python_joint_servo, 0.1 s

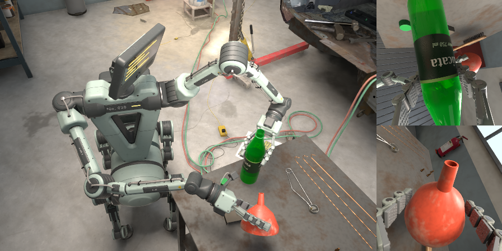R joints 69 -15 -66 69 34 -39 158, 624 399 164, 51 81 -30, 70 -18 69, 106. L joints 147 23 109 113 71 100 23, 384 451 164, 67 -62 -41, 68 73 0, 67. Torso joints 213. Camera 987 90 1012, -68 13 -72, 18 98 0
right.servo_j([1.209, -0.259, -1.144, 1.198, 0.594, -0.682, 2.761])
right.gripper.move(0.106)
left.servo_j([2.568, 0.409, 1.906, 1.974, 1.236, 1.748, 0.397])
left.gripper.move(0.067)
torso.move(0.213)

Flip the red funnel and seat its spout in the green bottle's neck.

right.servo_j([1.228, -0.245, -1.166, 1.268, 0.469, -0.702, 2.768])
right.gripper.move(0.102)
left.servo_j([2.540, 0.410, 1.964, 1.969, 1.232, 1.733, 0.374])
left.gripper.move(0.063)
